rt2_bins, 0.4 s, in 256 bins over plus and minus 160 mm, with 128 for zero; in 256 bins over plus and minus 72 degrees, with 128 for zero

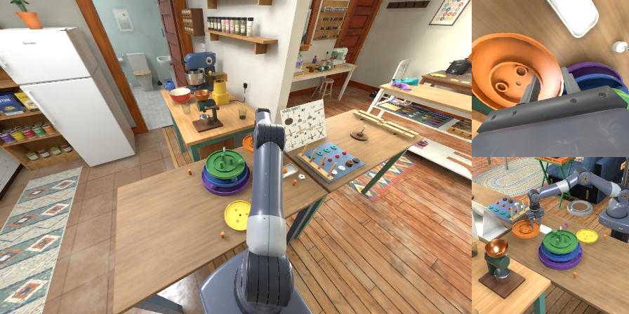R 586 -371 146, -1 0 -100, -87 50 1, 45. Base. Head -30 42. Camera 14 111 749, 64 -37 -67, -49 -87 0

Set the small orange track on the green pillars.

0 117 170 184 127 128 148 174 128 128 128 128 128
